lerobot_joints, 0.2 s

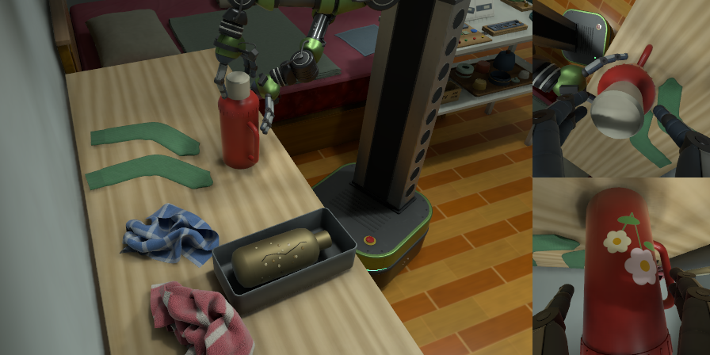R joints -25 -7 72 -79 -56 -6, 540 -149 134, 85 11 -52, -14 99 -1, 126, tips 0 -75 145, 12 73 146, -12 74 146. L joints -39 35 59 -22 -74 -132, 573 -143 273, -18 -2 -98, 98 12 -18, 91, tips 0 54 146, 12 -53 147, -12 -55 147. Torso joints 823. Base. Camera 1317 730 959, -52 -53 -67, -72 70 0
{"right_j1.pos": -24.5, "right_j2.pos": -7.3, "right_j3.pos": 72.1, "right_j4.pos": -79.0, "right_j5.pos": -55.7, "right_j6.pos": -5.8, "right_grip.pos": 100, "right_thumb_x.pos": 0.0, "right_thumb_y.pos": -75.2, "right_thumb_z.pos": 145.0, "right_index_x.pos": 11.5, "right_index_y.pos": 73.1, "right_index_z.pos": 146.5, "right_middle_x.pos": -11.5, "right_middle_y.pos": 73.7, "right_middle_z.pos": 146.4, "left_j1.pos": -38.5, "left_j2.pos": 34.9, "left_j3.pos": 59.5, "left_j4.pos": -21.5, "left_j5.pos": -73.9, "left_j6.pos": -132.3, "left_grip.pos": 72, "left_thumb_x.pos": 0.0, "left_thumb_y.pos": 53.6, "left_thumb_z.pos": 145.7, "left_index_x.pos": 11.5, "left_index_y.pos": -53.5, "left_index_z.pos": 146.9, "left_middle_x.pos": -11.5, "left_middle_y.pos": -55.0, "left_middle_z.pos": 147.1, "t1.pos": 823.0, "forward.pos": 0.0, "left.pos": 0.0, "turn_left.pos": 0.0}

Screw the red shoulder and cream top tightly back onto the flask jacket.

{"right_j1.pos": -26.7, "right_j2.pos": -14.6, "right_j3.pos": 85.8, "right_j4.pos": -71.5, "right_j5.pos": -59.8, "right_j6.pos": -16.7, "right_grip.pos": 100, "right_thumb_x.pos": 0.0, "right_thumb_y.pos": -76.0, "right_thumb_z.pos": 144.9, "right_index_x.pos": 11.5, "right_index_y.pos": 73.3, "right_index_z.pos": 146.6, "right_middle_x.pos": -11.5, "right_middle_y.pos": 74.0, "right_middle_z.pos": 146.6, "left_j1.pos": -38.4, "left_j2.pos": 32.6, "left_j3.pos": 67.2, "left_j4.pos": -20.9, "left_j5.pos": -76.3, "left_j6.pos": -133.3, "left_grip.pos": 91, "left_thumb_x.pos": 0.0, "left_thumb_y.pos": 67.1, "left_thumb_z.pos": 146.0, "left_index_x.pos": 11.5, "left_index_y.pos": -65.8, "left_index_z.pos": 146.6, "left_middle_x.pos": -11.5, "left_middle_y.pos": -65.8, "left_middle_z.pos": 146.8, "t1.pos": 823.0, "forward.pos": -0.1, "left.pos": -0.1, "turn_left.pos": 0.0}
